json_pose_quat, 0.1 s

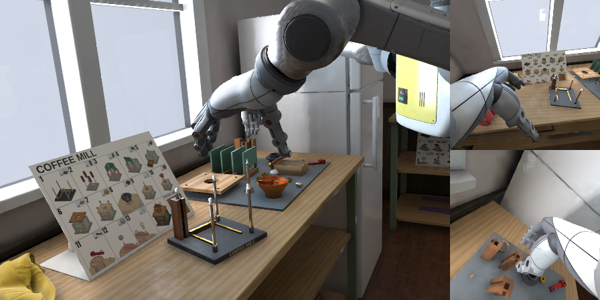R 502 -691 148, 0 1 -100, -50 -86 0, 39, tips 14 23 134, 25 78 136, 7 78 135, -11 44 71. L 582 417 342, -9 -51 -86, -94 33 -10, 104, tips 9 10 133, 25 -112 135, 6 -113 135, -11 -113 131. Base. Camera 612 1021 473, 1 -97 -23, -100 1 -8
{"right": {"position": [0.502, -0.691, 0.148], "rotation": [0.003, -0.966, 0.260, 0.002], "gripper": 0.039, "thumb": [0.014, 0.023, 0.134], "index": [0.025, 0.078, 0.136], "middle": [0.007, 0.078, 0.135], "ring": [-0.011, 0.044, 0.071]}, "left": {"position": [0.582, 0.417, 0.342], "rotation": [0.187, 0.545, -0.795, 0.190], "gripper": 0.104, "thumb": [0.009, 0.010, 0.133], "index": [0.025, -0.112, 0.135], "middle": [0.006, -0.113, 0.135], "ring": [-0.011, -0.113, 0.131]}, "base": [0.000, 0.000, 0.000]}

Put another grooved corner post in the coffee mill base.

{"right": {"position": [0.504, -0.689, 0.148], "thumb": [0.014, 0.023, 0.135]}}
